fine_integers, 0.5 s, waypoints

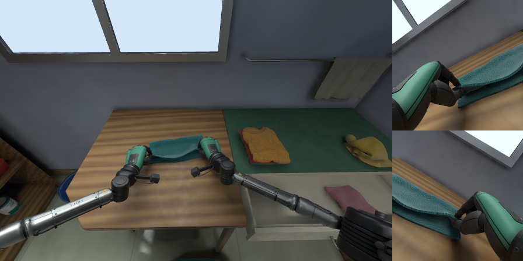R 559 -17 815, 51 28 -82, 81 16 56, 0, tips 15 40 125, 16 52 126, 7 45 63, -10 43 56, -22 42 51. L 522 201 816, 57 -13 -81, -82 -10 -56, 0, tips 15 -39 123, 17 -54 125, 6 -45 63, -10 -43 56, -22 -42 51. Base. Head 0 41. Camera 109 0 1375, 71 0 -70, 0 -100 0
55935,-1727,81502,17045,22009,8165,0,1508,4029,12459,1649,5250,12589,651,4501,6300,-1009,4334,5579,-2183,4180,5100,52191,20100,81625,-19818,18697,-7532,0,1537,-3924,12324,1651,-5389,12511,631,-4485,6299,-1014,-4285,5562,-2197,-4184,5074,0,0,0,-10,7197

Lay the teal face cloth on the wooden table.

55543,-2011,80914,16912,21835,8500,5,2001,7679,10433,2426,1539,10312,652,4509,6301,-1022,4364,5559,-2136,4154,5149,52329,20049,80955,-19669,18268,-7507,0,1979,-7149,10617,2338,-2075,10504,628,-4489,6295,-1023,-4290,5560,-2143,-4153,5093,1,13,-1,-20,7204
